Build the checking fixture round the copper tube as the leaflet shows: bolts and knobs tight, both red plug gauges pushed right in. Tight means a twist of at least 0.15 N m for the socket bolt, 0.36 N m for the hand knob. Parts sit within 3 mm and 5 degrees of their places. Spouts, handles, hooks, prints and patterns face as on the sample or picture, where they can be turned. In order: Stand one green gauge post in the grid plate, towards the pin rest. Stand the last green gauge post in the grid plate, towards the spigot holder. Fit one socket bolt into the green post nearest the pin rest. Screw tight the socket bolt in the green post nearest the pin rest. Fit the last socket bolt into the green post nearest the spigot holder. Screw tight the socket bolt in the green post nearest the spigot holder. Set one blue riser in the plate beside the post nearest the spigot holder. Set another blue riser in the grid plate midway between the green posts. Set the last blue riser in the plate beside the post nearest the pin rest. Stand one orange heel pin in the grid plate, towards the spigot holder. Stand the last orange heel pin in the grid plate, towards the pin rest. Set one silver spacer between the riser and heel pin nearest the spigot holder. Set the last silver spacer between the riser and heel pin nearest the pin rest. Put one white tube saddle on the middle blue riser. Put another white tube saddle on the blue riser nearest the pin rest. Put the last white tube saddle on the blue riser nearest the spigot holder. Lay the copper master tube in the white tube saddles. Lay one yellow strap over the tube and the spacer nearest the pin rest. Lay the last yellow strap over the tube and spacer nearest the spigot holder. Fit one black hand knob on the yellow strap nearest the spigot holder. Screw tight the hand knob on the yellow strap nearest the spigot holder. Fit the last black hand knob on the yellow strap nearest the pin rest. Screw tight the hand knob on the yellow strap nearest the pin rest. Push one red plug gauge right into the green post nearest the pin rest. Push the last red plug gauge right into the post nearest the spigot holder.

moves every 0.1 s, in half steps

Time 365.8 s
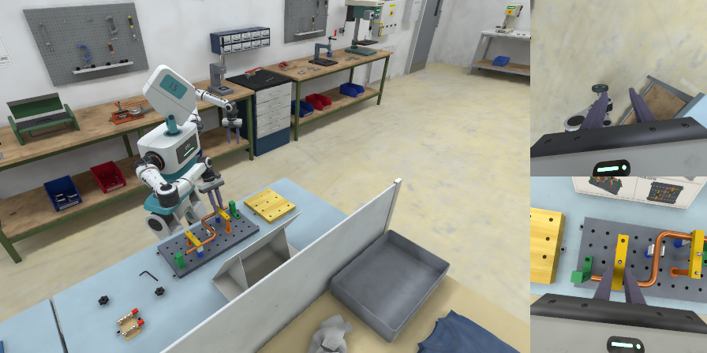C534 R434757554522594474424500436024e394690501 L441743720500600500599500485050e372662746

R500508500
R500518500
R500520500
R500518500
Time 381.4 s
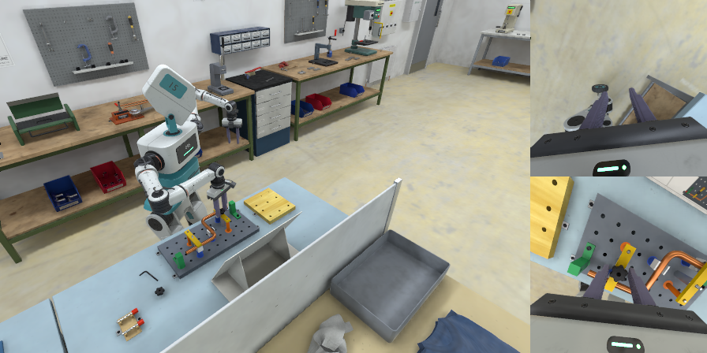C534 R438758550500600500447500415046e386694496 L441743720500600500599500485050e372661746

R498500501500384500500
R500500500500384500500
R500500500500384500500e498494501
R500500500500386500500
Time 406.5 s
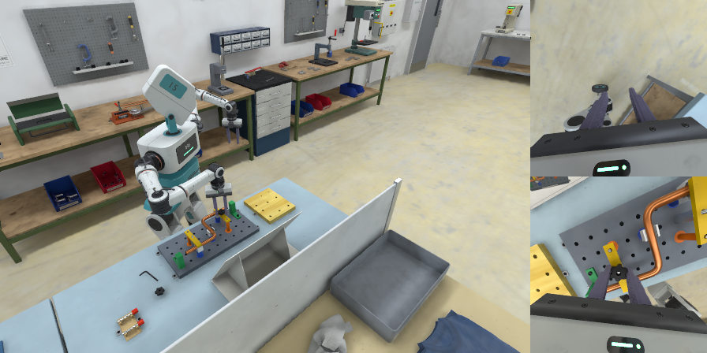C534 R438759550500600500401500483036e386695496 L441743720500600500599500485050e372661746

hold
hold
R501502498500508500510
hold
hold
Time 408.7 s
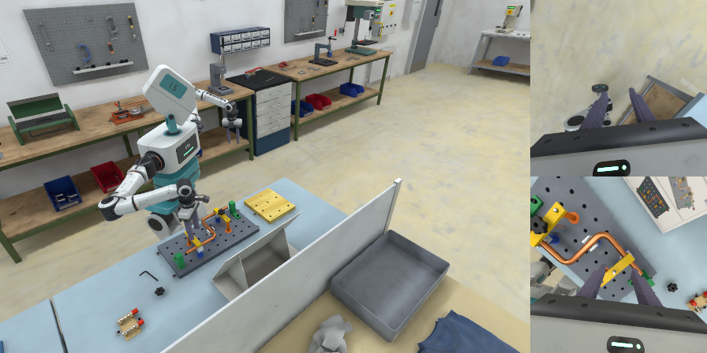C534 R410751503501600500491500400061e337694487 L441743720500600500599500485050e372661746

R446514407498422501500
R448514407498422501500
R446516407498422501500
R446518407500422500500
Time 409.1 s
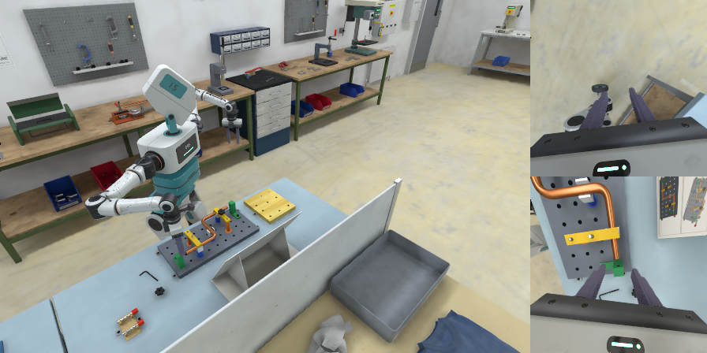C534 R398754482501600500548500412061e324694490 L441743720500600500599500485050e372661746

R446522407500422500500
R449530409498424501500
R447540411498424501500e483504505
R451554416498428501500e490506503
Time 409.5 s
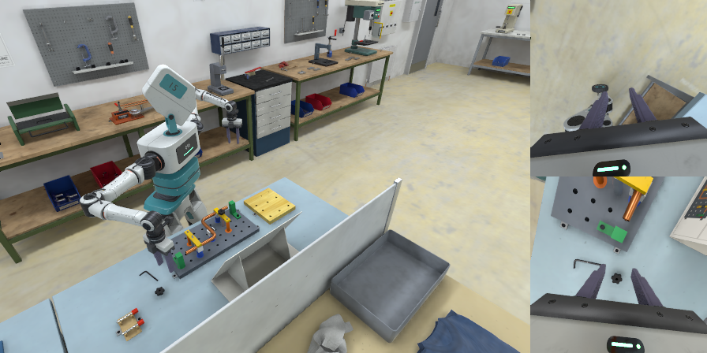C534 R387761462500600501588500452061e318694492 L441743720500600500599500485050e372661746

R458566427498438501500e499502498
R474570451498458501500e505500496
R489562476498478501500e507502496
R498536492e503502497
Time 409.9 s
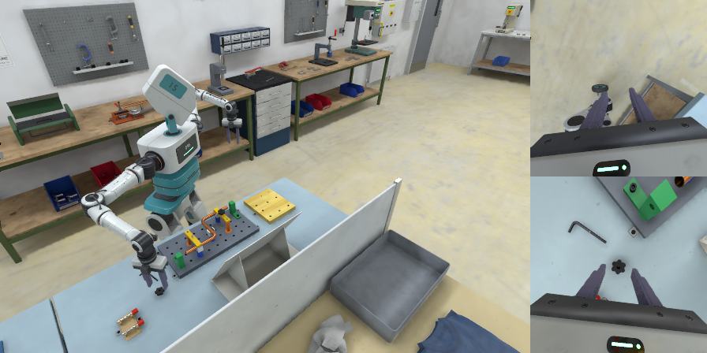C534 R380775450500600501599500483061e319694491 L441743719500600500599500485050e372661746

R499512498e500500500
Re498500499
hold
hold
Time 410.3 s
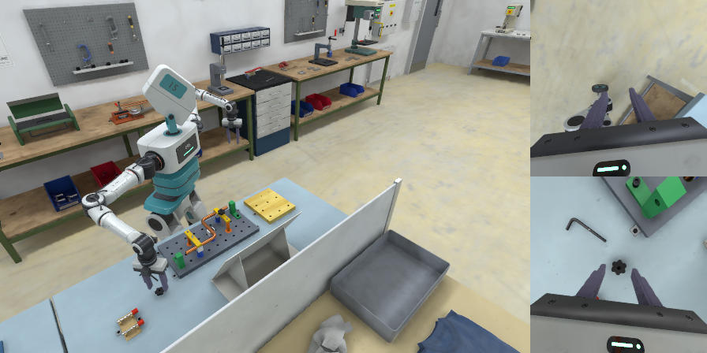C534 R380776450500600500599500484061e319694491 L441743720500600500599500485050e372661746

R502520501500502500500
R502538501500504500500
R502540499
R500532500500500500460
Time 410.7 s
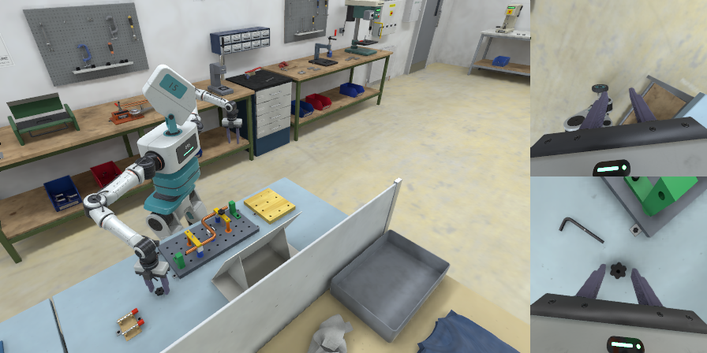C534 R380783450500600500598500482061e320695491 L441743719500600500599500485050e372661746

R500518500499500498460
R500506500499500498460
R500500500500500500500
R500500500501500502460
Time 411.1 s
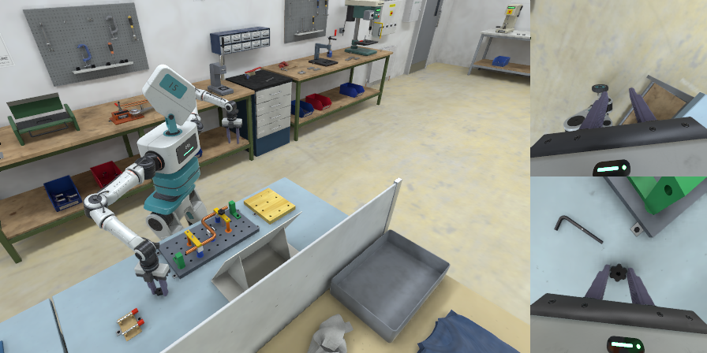C534 R380785450501600500598499482042e321695491 L441743720500600500599500485050e372661746

R500500500500500500465
hold
hold
hold
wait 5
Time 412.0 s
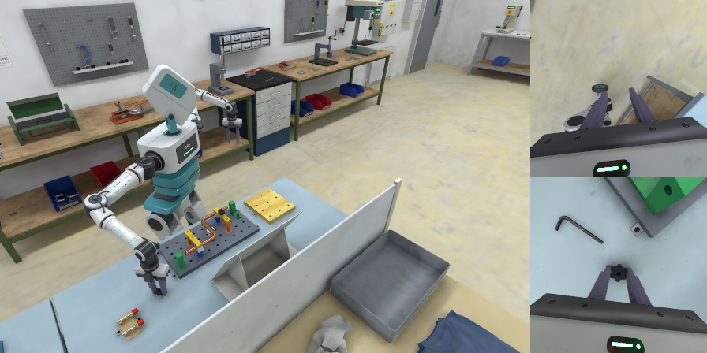C534 R380785450500600500598500482035e321695491 L441743720500600500599500485050e372661746

R501476502
R504448505500498500500
R509422516500490500500
R515410531500482500500
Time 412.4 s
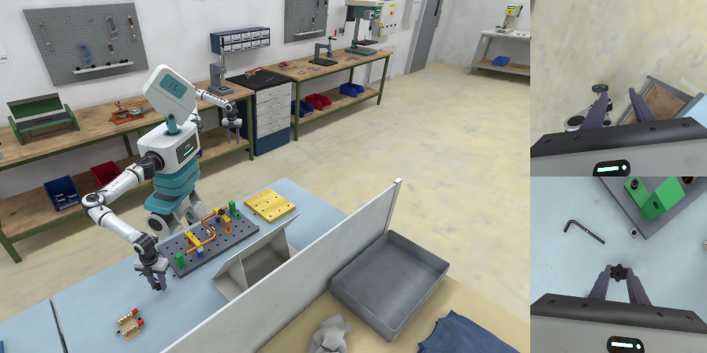C534 R381775452501600500599499485035e318694492 L441743720500600500599500485050e372661746

R523412552501470502500
R531424570501460502500
R538440583500454500500
R543454590502450499500
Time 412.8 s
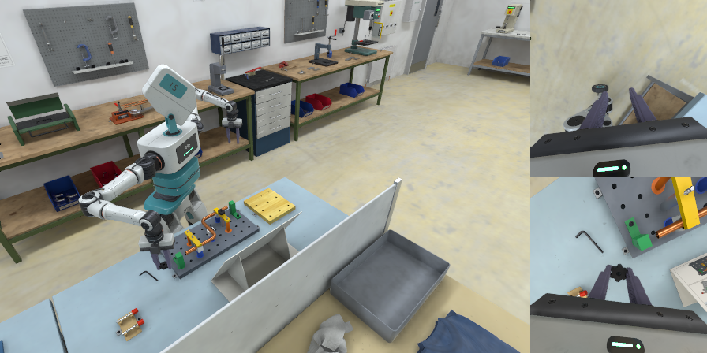C534 R388758466501600499599500513035e316693492 L441743720500600500599500485050e372661746

R544468596502446501500
R547476599502444501500
R548480601502444499500
R547482599502444499500
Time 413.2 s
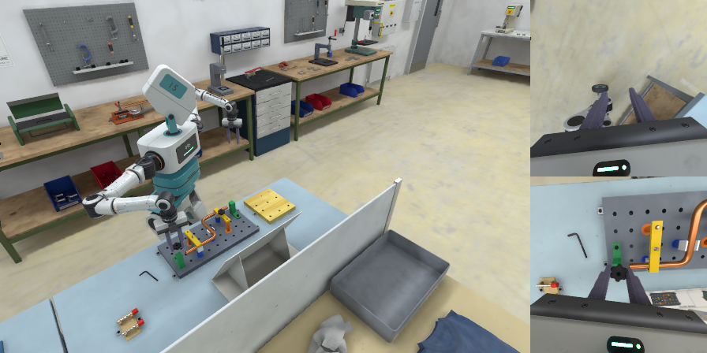C534 R398752488500600499585500553035e323693490 L441743720500600500599500485050e372661746

R545486597502446499500
R543492590502450499500
R531508566502462499500
R520522540502478499500e527498494
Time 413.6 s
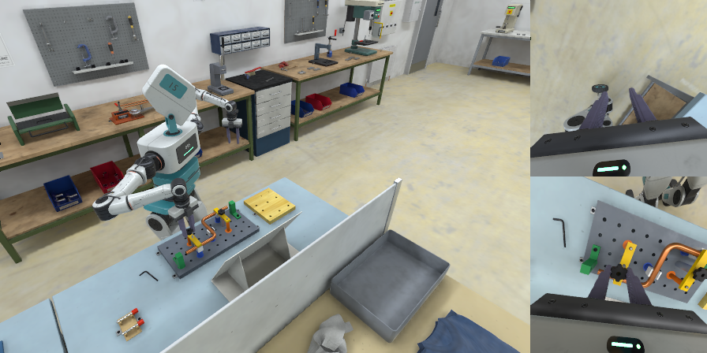C534 R406750505501600500562500578035e334695487 L441743720500600500599500485050e372661746

R507518519500490500500
hold
hold
hold
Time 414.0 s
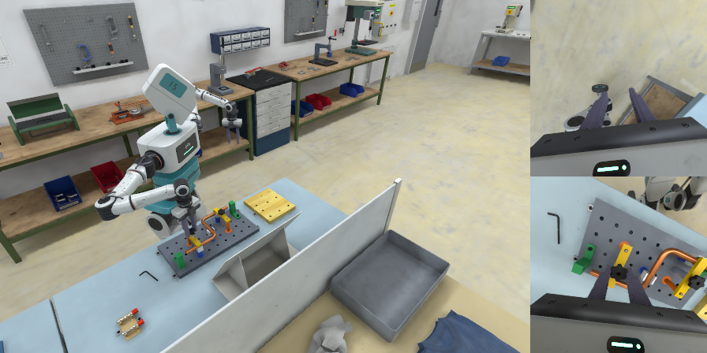C534 R407753509500600500557500582035e336694487 L441743720500600500599500485050e372660746

hold
hold
hold
R502508499e504516499 Le496514499
R503516497502500501500
